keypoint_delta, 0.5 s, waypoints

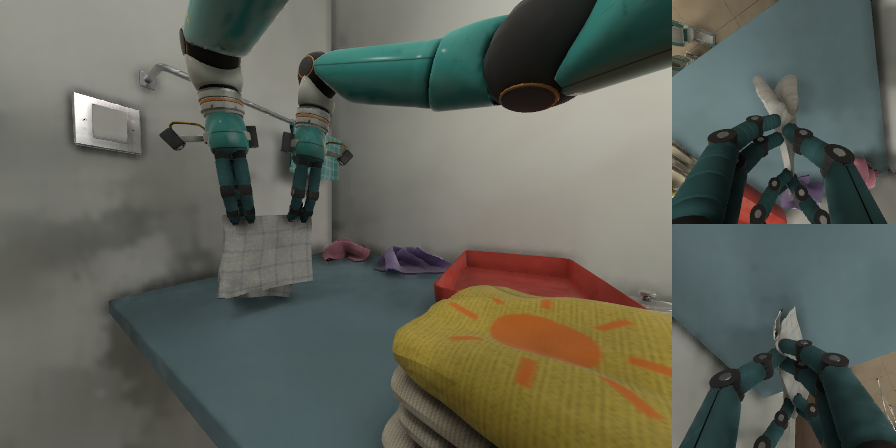R -69 1 409, -17 98 7, 36 13 -92, 0, tips 0 -8 145, 12 2 146, -12 1 147. L -153 1 365, 9 98 17, -37 -12 92, 0, tips 0 7 146, 12 -11 146, -12 -7 147. Base. Head -3 3. Camera 157, 0 5 100, 100 0 0

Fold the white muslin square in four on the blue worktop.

R516467503501494535495498533t500528482i500480488m500476486 L510467525503494521497498519t500469479i500522489m500525486 B500500500 E505505
